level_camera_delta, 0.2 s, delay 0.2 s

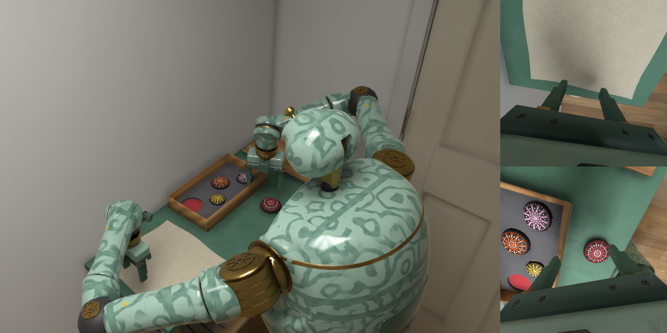R 61 1064 1223, -1 100 1, 98 1 -18, 90. L -299 1086 879, 0 100 0, 76 0 -65, 60. Base. Camera 1944, 1 63 77, 100 -1 0

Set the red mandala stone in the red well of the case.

R522512469499497500500 L500500500 B500500500
